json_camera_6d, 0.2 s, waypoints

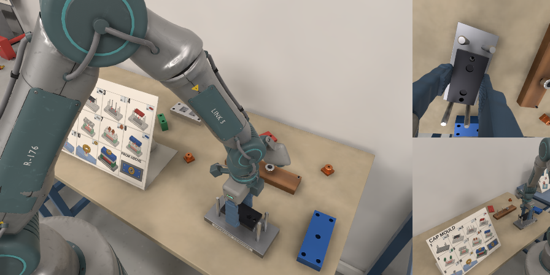R 105 177 795, 12 66 74, 60 -64 47, 51. Base. Camera 758, -6 -72 -69
{"arm": {"position": [0.105, 0.177, 0.795], "rotation": [-0.790, -0.391, 0.472, 0.601, -0.644, 0.474], "gripper": 0.051}, "base": [0.000, 0.000, 0.000]}

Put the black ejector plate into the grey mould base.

{"arm": {"position": [0.105, 0.181, 0.799], "rotation": [-0.790, -0.391, 0.472, 0.601, -0.641, 0.476], "gripper": 0.041}, "base": [0.001, 0.000, 0.000]}
